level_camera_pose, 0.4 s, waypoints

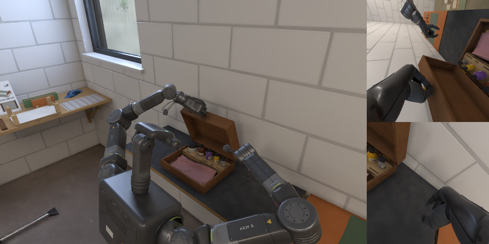R 283 708 804, 0 100 0, 71 0 70, 13, tips 15 27 125, 15 66 126, 6 43 74, -10 40 66, -22 39 59. L 87 535 1116, 55 68 49, -67 1 74, 0, tips 16 -39 124, 18 -50 125, 6 -44 67, -10 -42 60, -21 -41 54. Base. Camera 861, -1 46 89, 100 3 0
R571677451500600500571500570013t500500500i500500500m500500500r500500500l500500500 L522634529555568549433501574000t500500500i500500500m500500500r500500500l500500500 B500500500

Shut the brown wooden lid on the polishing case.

R571677451500600500571500570012 L508643516556571543439500580000t501490496i501510496m500499496r499499497l500499498
